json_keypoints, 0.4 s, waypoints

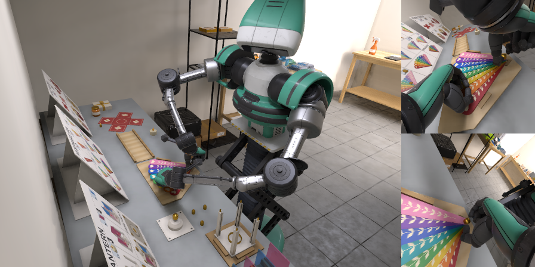R 297 -95 25, 1 0 -100, -80 -60 -1, 12, tips 17 28 107, 17 67 108, 6 44 74, -10 40 66, -22 40 59. L 421 -34 11, -27 -22 -94, -19 97 -17, 0, tips 17 -38 106, 19 -56 108, 6 -43 74, -10 -40 66, -21 -39 60. Base. Camera 800 743 747, -47 -73 -49, -86 51 6
{"right": {"points": [296.4, -95.2, 144.6, 310.1, -85.3, 24.7, 284.3, -104.4, 24.5], "thumb": [17.4, 28.0, 106.6], "index": [17.3, 66.6, 107.7], "middle": [6.1, 43.6, 73.9], "ring": [-9.7, 40.4, 66.0], "little": [-21.7, 39.6, 59.4]}, "left": {"points": [453.9, -7.7, 123.7, 419.3, -24.4, 9.6, 423.1, -43.8, 13.0], "thumb": [17.4, -38.0, 105.7], "index": [18.6, -55.7, 107.7], "middle": [5.8, -43.4, 74.2], "ring": [-9.8, -40.5, 66.3], "little": [-21.3, -38.8, 59.8]}, "base": [0.0, 0.0, 0.000]}

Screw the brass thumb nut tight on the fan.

{"right": {"points": [296.7, -94.8, 142.6, 306.7, -82.4, 22.6, 288.8, -108.7, 22.6], "thumb": [17.4, 28.1, 106.6], "index": [17.2, 67.0, 107.5], "middle": [6.3, 43.4, 74.0], "ring": [-9.8, 40.4, 66.0], "little": [-21.3, 39.5, 58.7]}, "left": {"points": [453.7, -7.6, 120.2, 418.8, -24.0, 6.1, 422.8, -43.9, 9.6], "thumb": [15.7, -34.9, 107.6], "index": [18.4, -56.0, 107.9], "middle": [5.7, -43.5, 73.4], "ring": [-9.8, -40.5, 66.4], "little": [-20.5, -38.8, 59.0]}}
